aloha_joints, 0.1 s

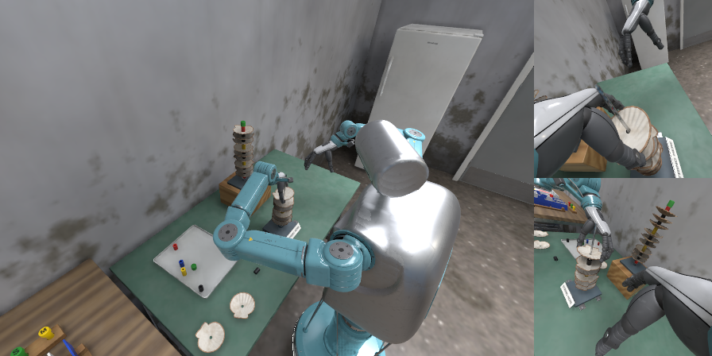R joints 105 81 -87 122 106 -57 11, 431 -253 267, -17 25 -95, 83 55 0, 96, tips 15 -13 123, 24 106 124, 7 106 125. L joints 88 26 -73 102 84 -63 22, 465 -33 230, -25 -16 -95, -55 83 0, 82, tips 15 1 124, 24 -97 125, 6 -96 125. Torso joints 248. Base. Camera 5 625 930, 51 -60 -61, -74 -67 4
[1.530, 0.449, -1.277, 1.774, 1.474, -1.101, 0.387, 0.86, 0.015, 0.001, 0.124, 0.024, -0.097, 0.125, 0.006, -0.096, 0.125, 1.837, 1.413, -1.516, 2.131, 1.849, -0.999, 0.193, 1.00, 0.015, -0.013, 0.123, 0.024, 0.106, 0.124, 0.007, 0.106, 0.125, 0.248, 0.000, 0.000, 0.000]

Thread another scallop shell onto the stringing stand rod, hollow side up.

[1.501, 0.452, -1.290, 1.775, 1.448, -1.079, 0.380, 0.71, 0.015, 0.000, 0.124, 0.024, -0.096, 0.125, 0.006, -0.096, 0.125, 1.836, 1.413, -1.517, 2.131, 1.849, -0.999, 0.193, 1.00, 0.015, -0.012, 0.123, 0.024, 0.106, 0.124, 0.006, 0.106, 0.125, 0.248, 0.000, 0.000, 0.000]
